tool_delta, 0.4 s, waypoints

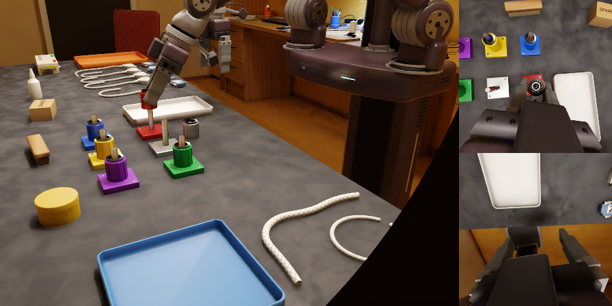R -44 224 1088, 0 100 0, -57 0 82, 94. L -172 237 831, -50 86 -11, -22 -1 98, 34. Camera 328, 0 41 91, 100 0 0

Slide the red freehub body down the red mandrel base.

R500500500500500500500 L495501507500500500466
